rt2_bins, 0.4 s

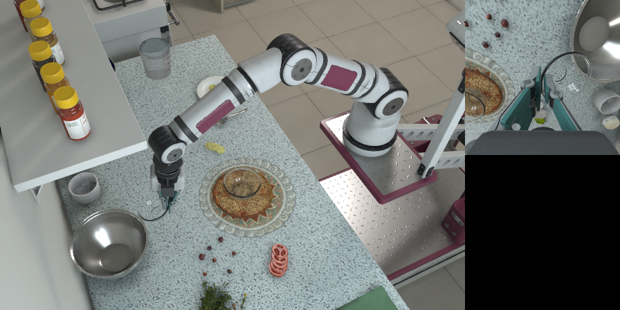R 987 18 159, 10 -3 -99, 94 -33 10, 4. Camera 1123 736 1249, -26 -57 -78, -91 42 -1

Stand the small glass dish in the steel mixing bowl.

0 170 127 120 114 85 166 255
